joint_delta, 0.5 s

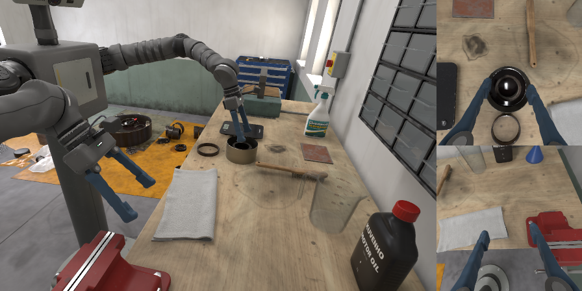R joints 54 79 -43 124 -135 85 12, 540 -381 160, 61 8 -79, 13 -99 -1, 96. L joints 106 25 -113 75 -107 73 23, 718 139 112, 38 -5 -92, -15 -99 0, 84. Camera 780 -753 520, -16 87 -47, 98 21 6

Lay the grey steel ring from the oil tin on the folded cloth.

R501498499499499501499500 L450494493487478458520500
